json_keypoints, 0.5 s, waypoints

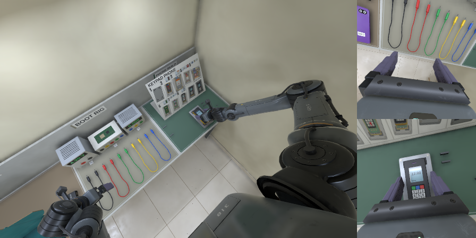R 424 -432 41, 57 1 -82, 2 -100 0, 70. L 370 269 227, 12 -10 -99, 9 -99 11, 94. Base. Head -40 66. Camera 206 -38 891, 31 -26 -91, -64 -77 0
{"right": {"points": [355.7, -433.1, 139.7, 423.6, -387.0, 41.2, 425.0, -477.0, 41.2]}, "left": {"points": [355.2, 281.5, 345.6, 375.1, 212.9, 233.6, 365.3, 325.8, 220.8]}, "base": [0.0, 0.0, 0.000], "head": [-0.693, 1.150]}

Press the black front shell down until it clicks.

{"right": {"points": [353.0, -432.7, 165.2, 420.8, -386.5, 66.7, 422.4, -476.6, 66.7]}, "left": {"points": [355.0, 281.6, 345.6, 374.8, 213.0, 233.6, 365.0, 325.8, 220.8]}, "base": [0.0, 0.1, 0.000]}
